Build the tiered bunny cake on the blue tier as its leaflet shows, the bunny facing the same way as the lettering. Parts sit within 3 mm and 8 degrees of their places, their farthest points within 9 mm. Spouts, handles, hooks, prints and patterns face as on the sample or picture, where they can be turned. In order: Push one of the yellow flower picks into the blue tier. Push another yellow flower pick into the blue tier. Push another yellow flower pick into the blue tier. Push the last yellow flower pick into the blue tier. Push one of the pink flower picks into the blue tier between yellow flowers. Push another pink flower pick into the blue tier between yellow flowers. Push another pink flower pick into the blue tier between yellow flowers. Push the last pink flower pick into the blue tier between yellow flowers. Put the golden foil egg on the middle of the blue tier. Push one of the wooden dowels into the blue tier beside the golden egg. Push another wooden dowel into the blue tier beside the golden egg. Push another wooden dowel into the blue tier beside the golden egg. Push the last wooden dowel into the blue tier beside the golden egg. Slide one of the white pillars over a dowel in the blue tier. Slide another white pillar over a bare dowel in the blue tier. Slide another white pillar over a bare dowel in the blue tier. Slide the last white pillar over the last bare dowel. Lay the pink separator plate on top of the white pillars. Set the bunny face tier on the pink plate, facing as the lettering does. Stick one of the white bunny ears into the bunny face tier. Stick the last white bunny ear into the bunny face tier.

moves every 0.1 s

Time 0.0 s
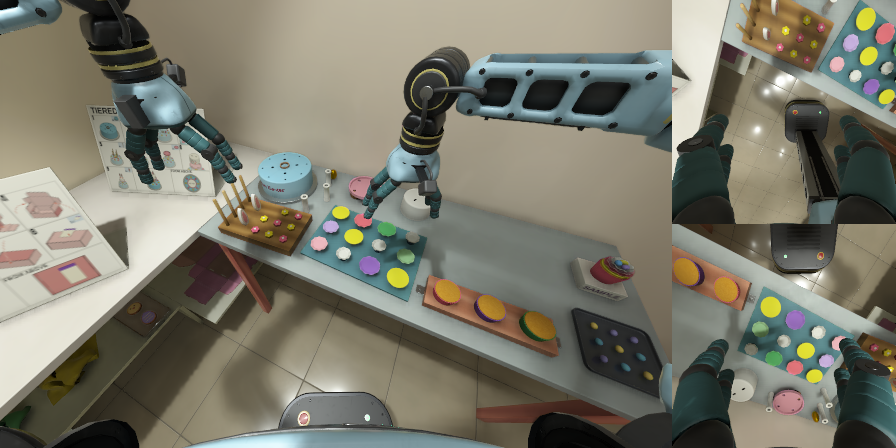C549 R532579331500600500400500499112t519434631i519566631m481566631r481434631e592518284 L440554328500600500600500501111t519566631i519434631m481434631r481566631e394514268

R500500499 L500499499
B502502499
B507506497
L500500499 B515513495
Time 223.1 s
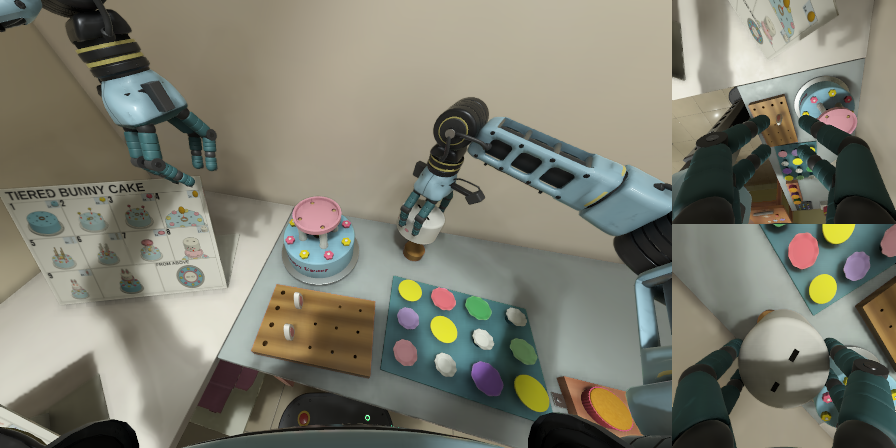C549 R549596342500600500425500433081t519451632i519548633m481549633r481451633e603552286 L440554327516598492545500589028t519523631i519478631m481478631r481523631e393513266

R445477505500475500500
R445478504500476500500
R445479504500476500500
R446480504500476500500
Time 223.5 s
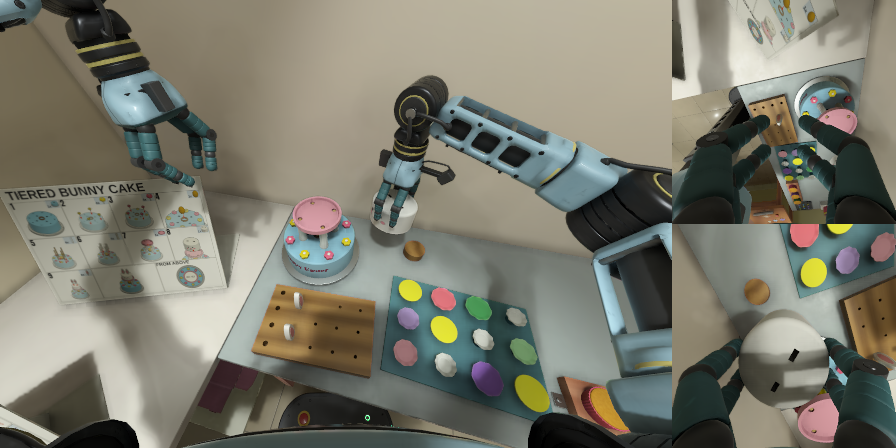C549 R531589344501600499446500416080t519451632i519548633m481549633r481452633e591549295 L440554327516598492545500589028t519523631i519478631m481478631r481523631e393513266

R446481505501475501500
R446482505501475501500
R446483504501475501500
R446485504501476500500
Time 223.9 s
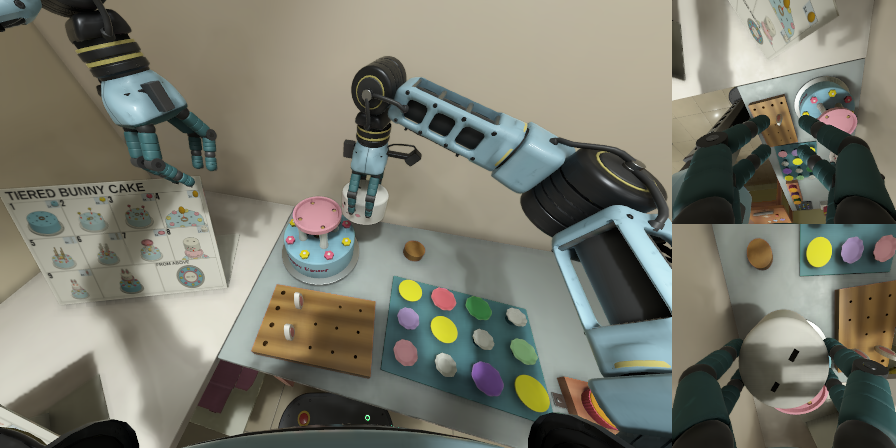C549 R514584346500600500471500404080t519452632i519548633m481549633r481452633e576546301 L440554327516598492545500589028t519523631i519478631m481478631r481523631e394513266

R446488504500476500500
R446491505500476500500
R447497505501476501500
R450504504501477501500
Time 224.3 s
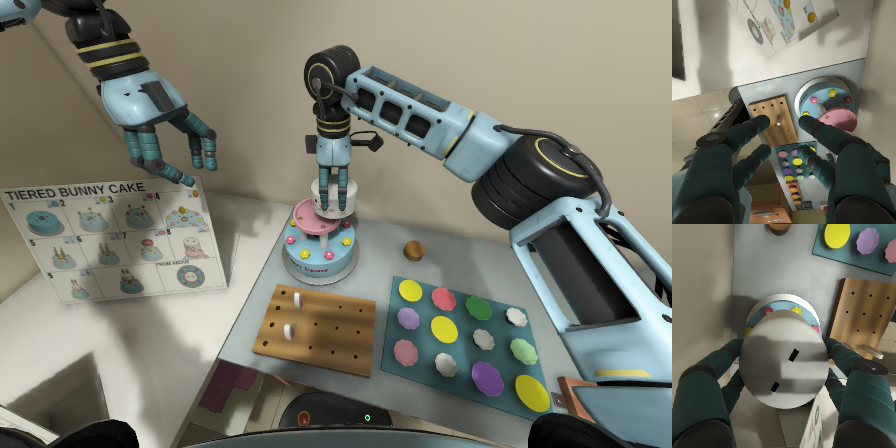C549 R497582348501600499498499400080t519452632i519548633m481549633r481452633e558543303 L440554327516598492545500589028t519523631i519478631m481478631r481523631e394513266

R461512503501482501500
R473518502501487500500
R487515501
R495509500
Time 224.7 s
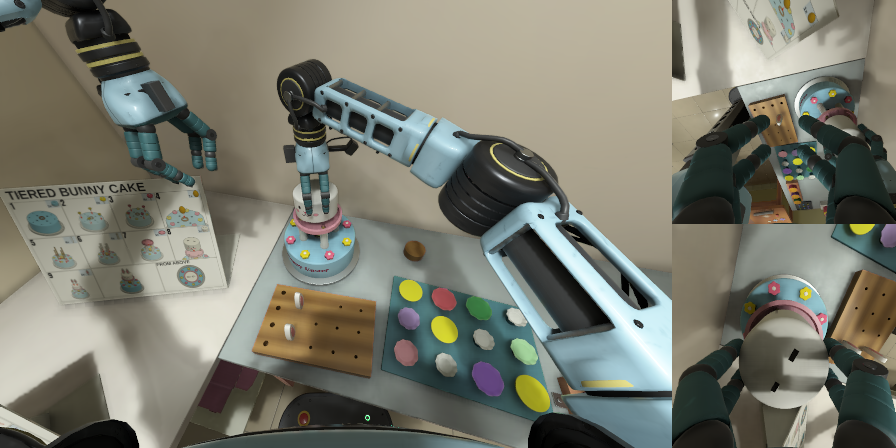C549 R488586349501600500512499401080t519452632i519548633m481549633r481452633e547544302 L440554327516598492545500589028t519523631i519478631m481478631r481523631e394513266

hold
hold
hold
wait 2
R503499498
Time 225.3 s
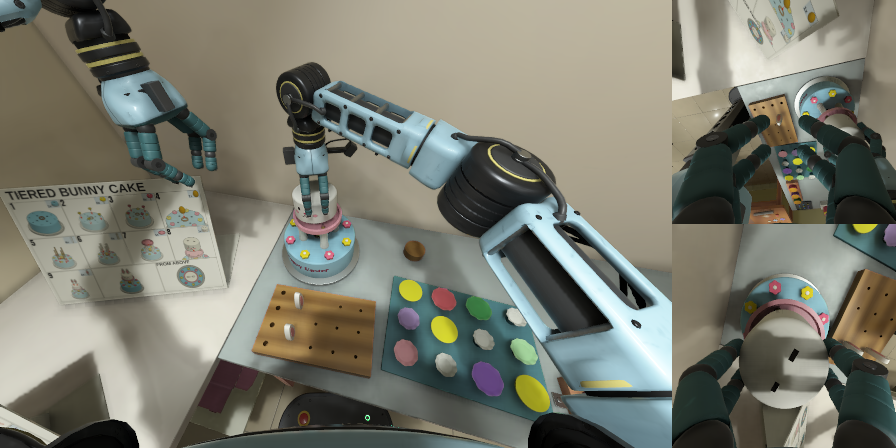C549 R487587349501600500512500401080t519452632i519548633m481549633r481452633e547544302 L440554327516598492545500589028t519523631i519478631m481478631r481523631e394513266

R504499498
hold
hold
hold
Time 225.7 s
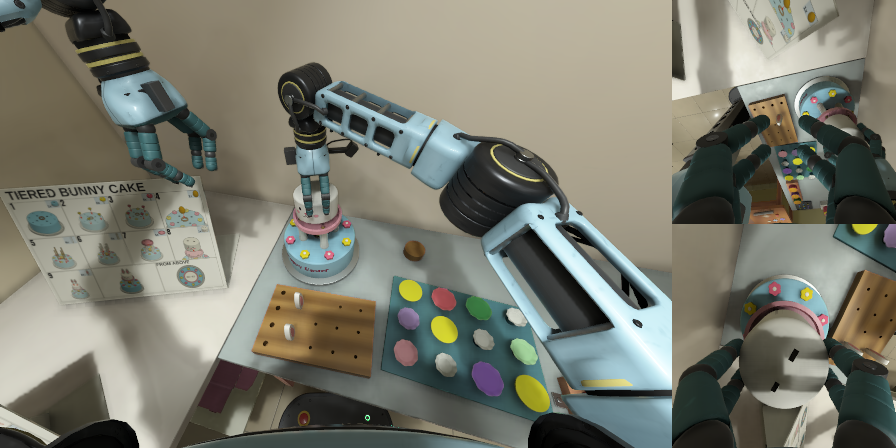C549 R488587349501600500512500401080t519452632i519548633m481549633r481452633e547544302 L440554327516598492545500589028t519523631i519478631m481478631r481523631e394513266

hold
R502499498501501501500
R502500497501503501500
R502502497
R502504498
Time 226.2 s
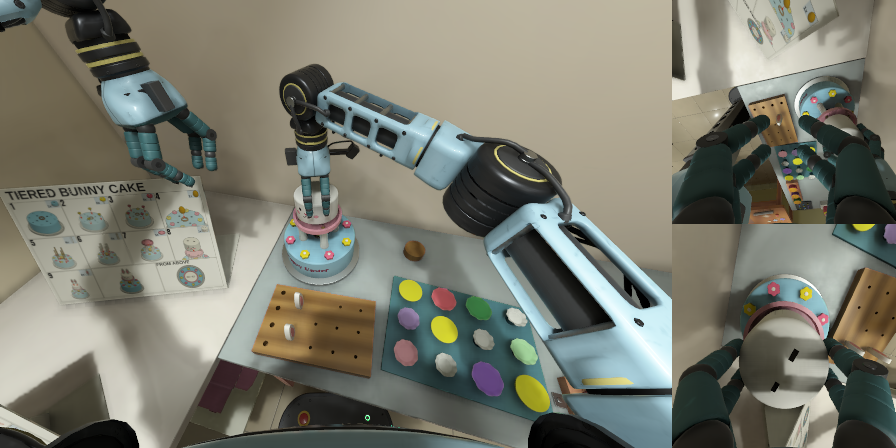C549 R488588348500600501510501401080t519452632i519548633m481549633r481452633e549545302 L440554327516598492545500589028t519523631i519478631m481478631r481523631e394513266

R501505498
R501506498
R501506498
R502506499
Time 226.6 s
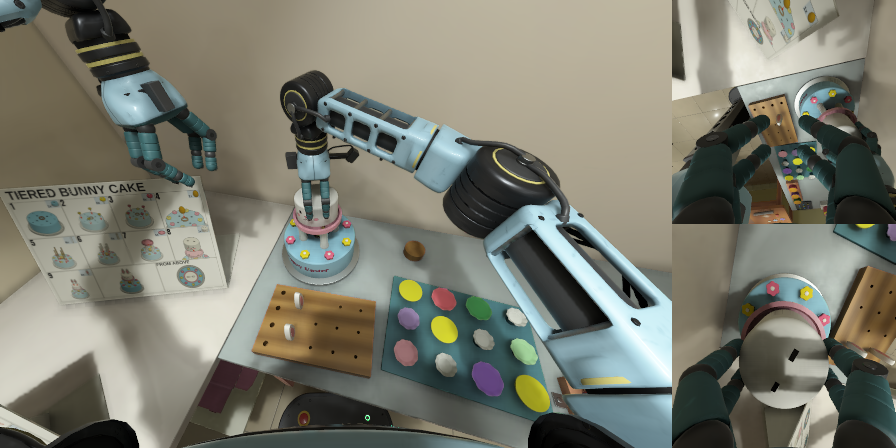C549 R488590348500600501510501400080t519452632i519548633m481549633r481452633e549546302 L440554327516598492545500589028t519523631i519478631m481478631r481523631e394513266

R502504499
Rt500502501
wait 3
Rt500502500i500497500m500495500r500505500
R501500498500501500500t500501500i500499500m500498500r500502500
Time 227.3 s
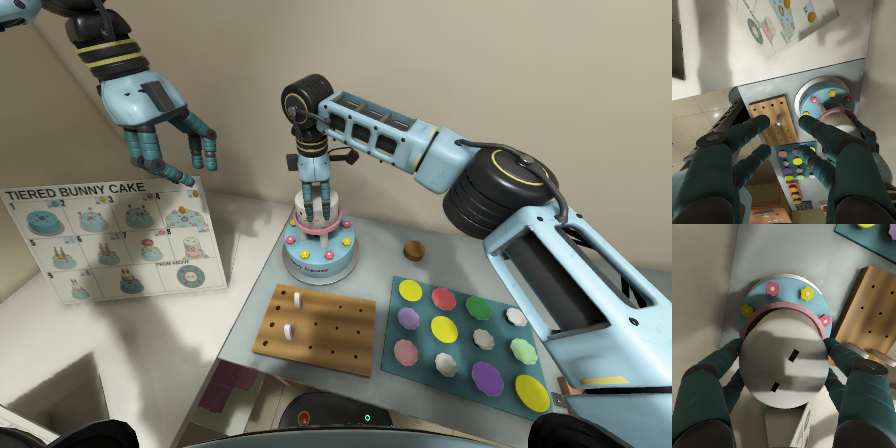C549 R488591348500600501510501400079t519452633i519548633m481549633r481452633e549546303 L440554327516598492545500589028t519523631i519478631m481478631r481523631e394513266

Rt500499500i500501500m500501500r500499500
Rt500496500i500503500m500503500r500497500
Rt500494501i500505501m500505501r500495501
R501498499t500489500i500512500m500511500r500488500
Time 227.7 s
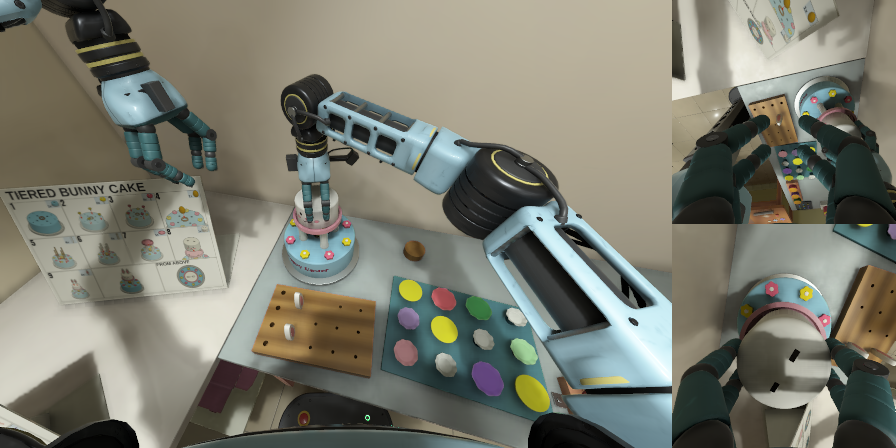C549 R488591348500600501509501400086t519448633i519551633m481552633r481449633e549546303 L440554327516598492545500589028t519523631i519478631m481478631r481523631e394513266

R501490499t500490499i500511499m500511499r500489499
R501480499500499500500t500493498i500509498r500492498
R501474499t500496498r500496498
R501473498m500503499r500497499
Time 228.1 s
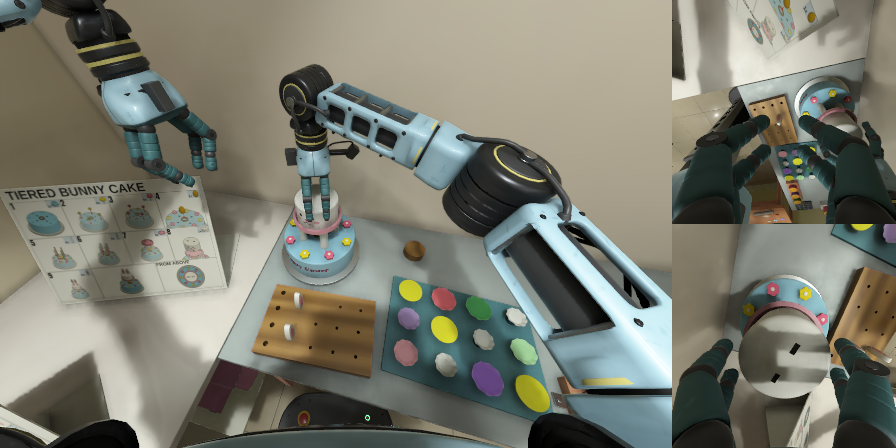C549 R488586348500600501509500400107t519438632i519562632m481562632r481438632e548544302 L440554327516598492545500589028t519523631i519478631m481478631r481523631e394513266

R501481498i500502499
R502489498
Rt500499500
hold
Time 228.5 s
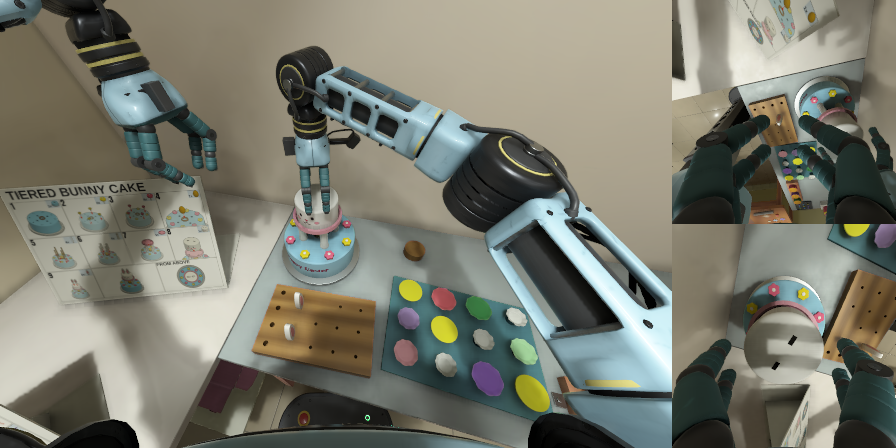C549 R488582348500600501510501400110t519437631i519563631m481563631r481436631e548542302 L440554327516598492545500589028t519523631i519478631m481478631r481523631e394513266

R501499499
hold
hold
hold
R501493495500498500500t500512500i500488500m500489500r500511500
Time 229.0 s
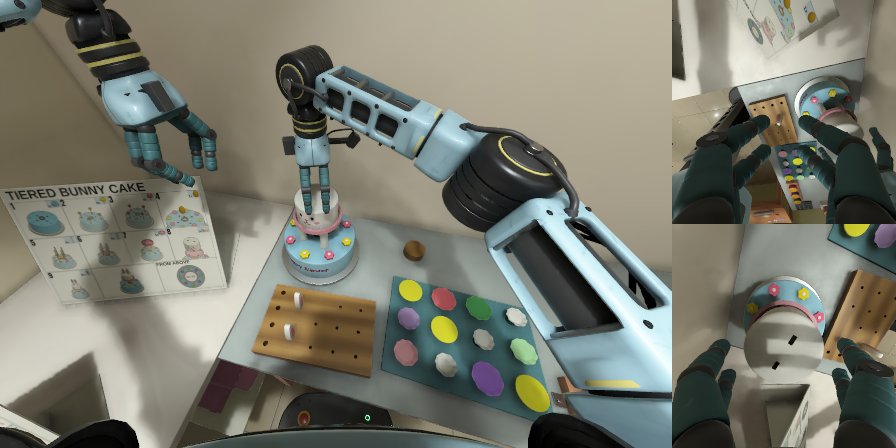C549 R488581348500600501510501400111t519436631i519563631m481563631r481436631e548542302 L440554327516598492545500589028t519523631i519478631m481478631r481523631e394513266

R500487490500495500500
R498484481499490501500t500511500i500489500m500489500r500511500
R496486473497486501500t500510499i500489499m500490499r500510499
R495491467496483501500t500511500i500489500m500490500r500510500
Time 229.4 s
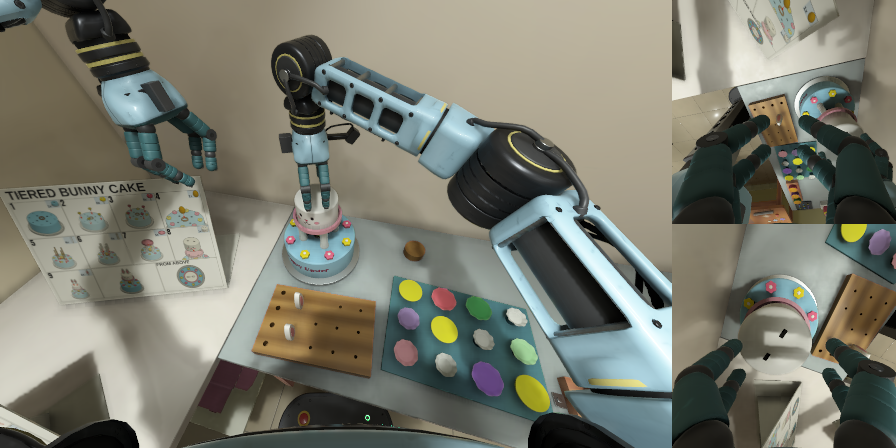C549 R487578344500600500518500402084t519450631i519550631m481551632r481449632e549540302 L440554327516598492545500589028t519523631i519478631m481478631r481523631e394513266

R494496465496481501500t500511500i500489500m500490500r500511500e510497500
R494500465496481501500t500512500i500488500m500489500r500511500e509496500
R494503464496481502500t500512500i500488500m500489500r500511500e508497501
R494505464496481502500t500512500i500488500m500489500r500511500
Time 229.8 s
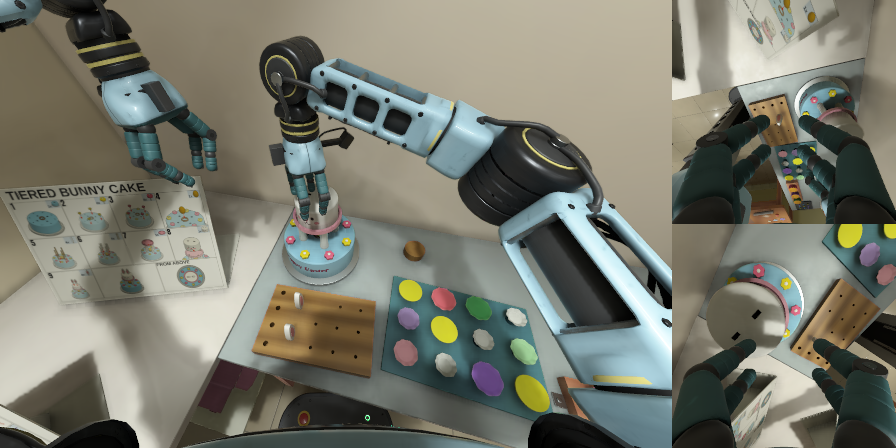C549 R485577333499600496538496408055t519465631i519536631m481538632r481462631e552539302 L440554327516598492545500589028t519523631i519478631m481478631r481523631e394513266

R494507464496481502500t500510500i500488500m500488500r500512500
R494508464496481502500t500505500i500495500m500489500r500511500
R494509464496481502500t500503500i500495500m500494500r500506500
R494510464496481503500t500503499i500496499m500497499r500503499
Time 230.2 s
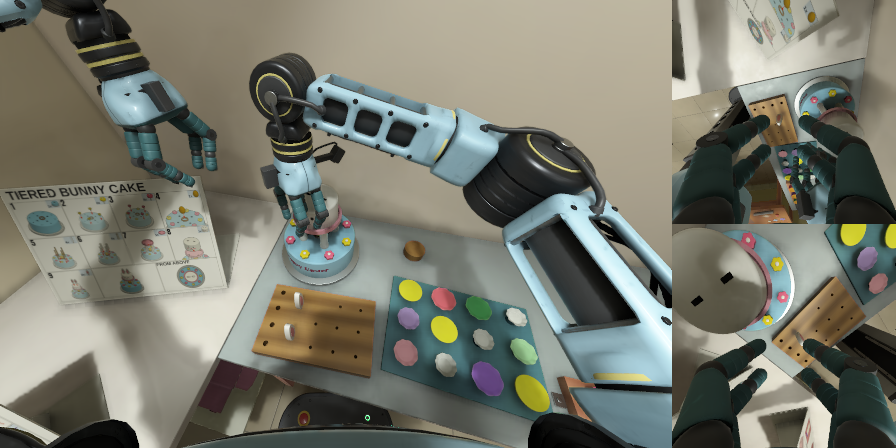C549 R482579322498600492557494418037t519474631i519527631m481527632r481473632e554541303 L440554327516598492545500589028t519523631i519478631m481478631r481523631e394513266

R494512464496481503500t500506499i500491498m500493498r500507498
R494513464496481503500t500501500i500499500m500498500r500502500
R494514465496481503500t500499500
R494515465496481503500
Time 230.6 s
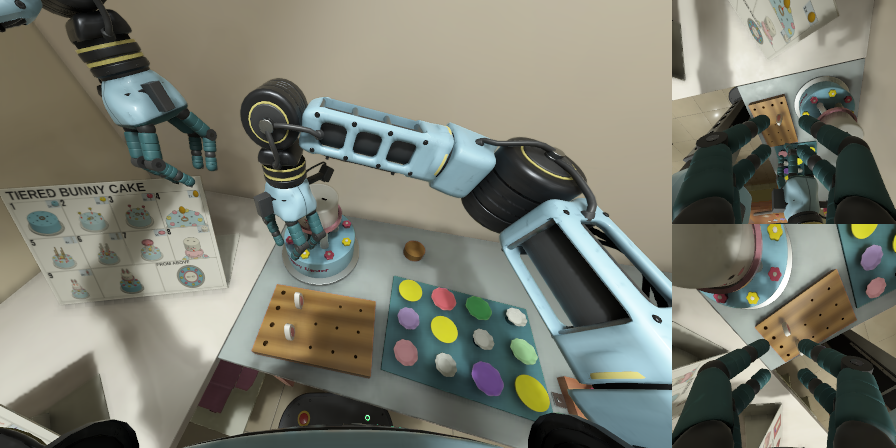C549 R480584311498599487573493432030t519477631i519523631m481524631r481477631e555544303 L440554327516598492545500589028t519523631i519478631m481478631r481523631e394513266

R494516465497481504500m500501500r500499500
R494518464497481504500t500499500
R493520464497481504500
R494522464496481504500
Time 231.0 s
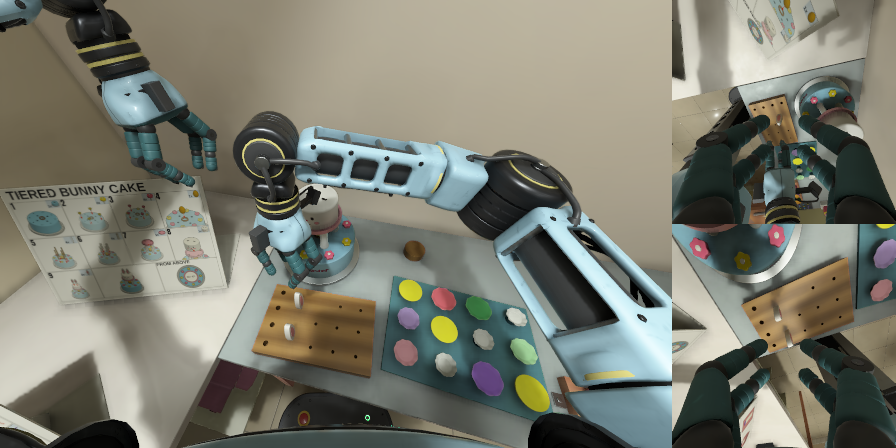C549 R478589300497599484586494449033t519476631i519524631m481524631r481476631e555549303 L440554327516598492545500589028t519523631i519478631m481478631r481523631e394513266

R493524465496481505500
R494528465496481505500
R494532466497482505500
R495537469498484504500
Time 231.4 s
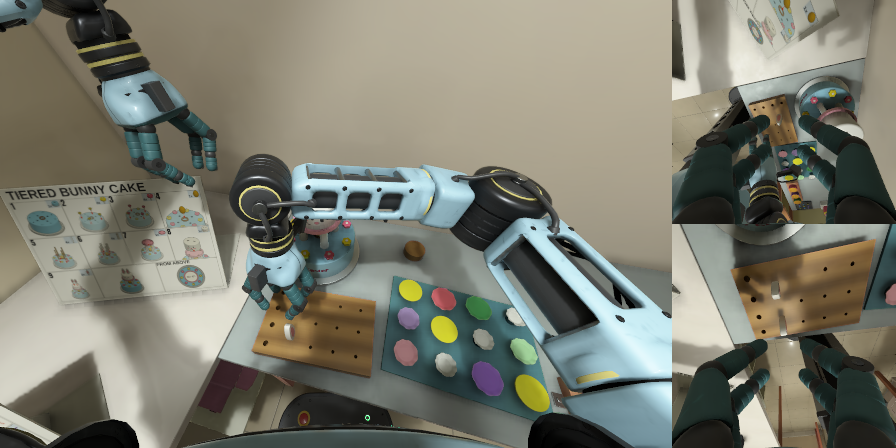C549 R475598289496598479595497468033t519475631i519524631m481524631r481476631e553555303 L440554327516598492545500589028t519523631i519478631m481478631r481523631e394513266

R496539473498486504500
R497536481498490503500
R499529488499494502500
R500518494
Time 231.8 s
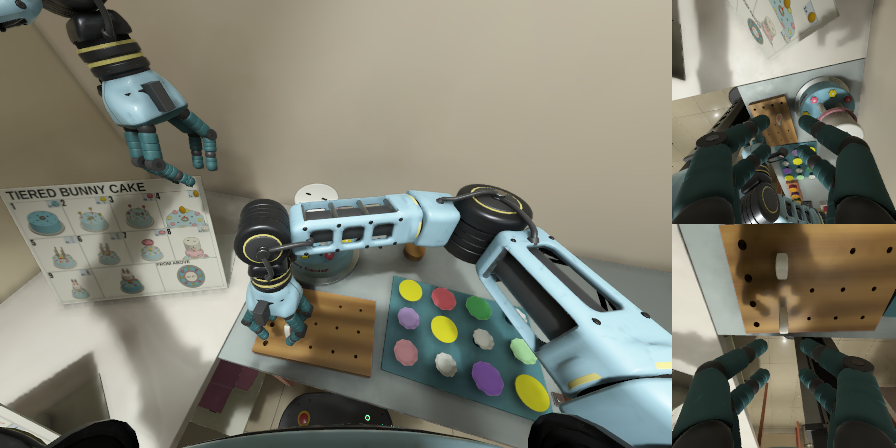C549 R474610282495597476598500481033t519475631i519524631m481524631r481476631e552561303 L440554327516598492545500589028t519523631i519478631m481478631r481523631e394513266

R501509497
hold
hold
hold
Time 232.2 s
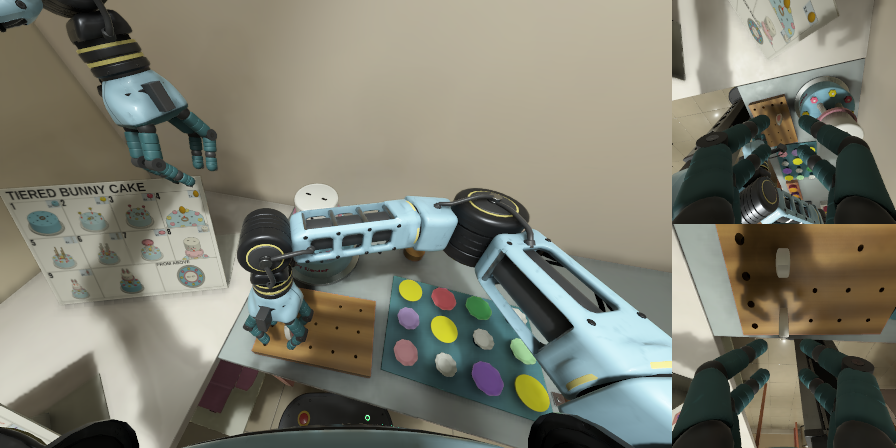C549 R474612281495597477598500482033t519475631i519524631m481524631r481476631e552562303 L440554327516598492545500589028t519523631i519478631m481478631r481523631e394513266

R501509500t500504500i500495500m500495500r500505500
R501518500
R501525500t500504500i500495500m500495500r500505500
R501526499t500504500i500495500m500495500r500505500
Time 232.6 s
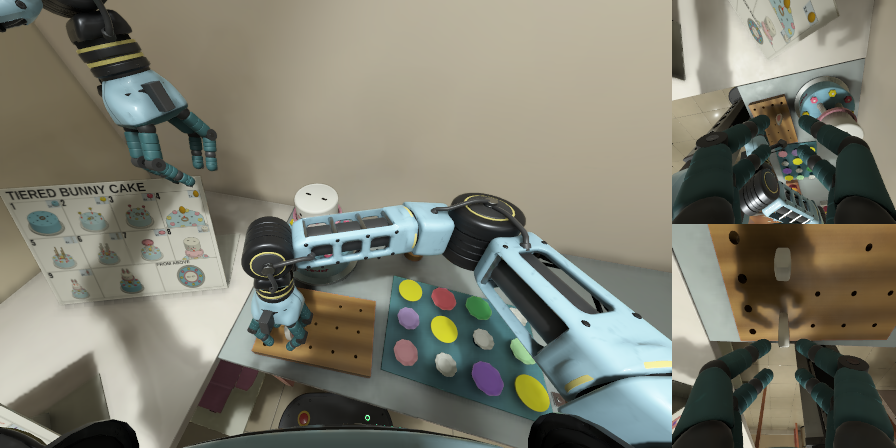C549 R474618282495597477598500481024t519480631i519520631m481520631r481480631e552564302 L440554327516598492545500589028t519523631i519478631m481478631r481523631e394513266

R501521499t500504500i500495500m500495500r500505500
R501516499t500504500i500495500m500495500r500505500
R501509499t500504500i500495500m500495500r500505500
Rt500504500i500495500m500495500r500505500
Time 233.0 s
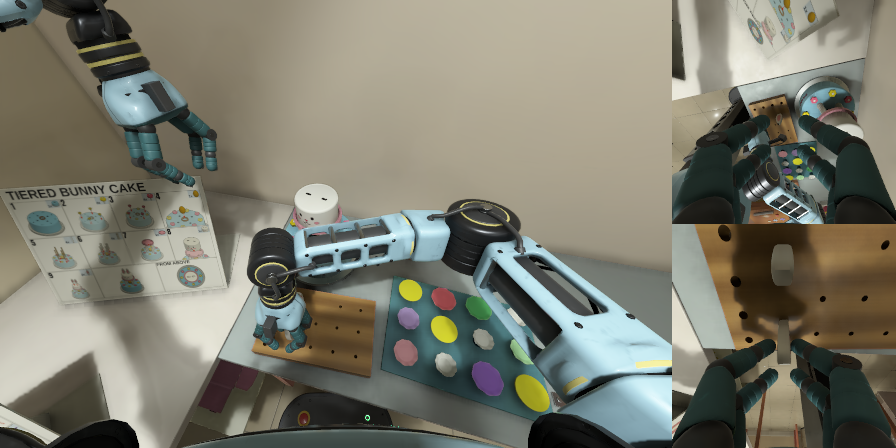C549 R474623282495597477598500482015t519484631i519515631m481515631r481485631e552567302 L440554327516598492545500589028t519523631i519478631m481478631r481523631e394513266

Rt500504500i500495500m500495500r500505500
Rt500504500i500495500m500495500r500505500
Rt500499500i500499500m500495500r500505500
Ri500500499m500495500r500505500
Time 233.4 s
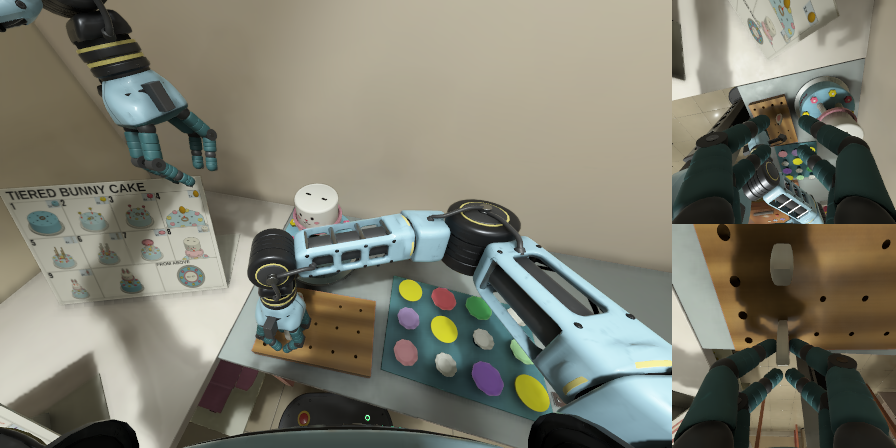C549 R474623282495597477598500482010t519486631i519512632m481508631r481492631e552567302 L440554327516598492545500589028t519523631i519478631m481478631r481523631e394513266

Rt500501500i500498499m500497500r500503500
R501498499t500508498i500489496m500492496r500508496
R501487499t500513495i500480491m500484491r500516491
R501474500t500516492i500475486m500478486r500521486
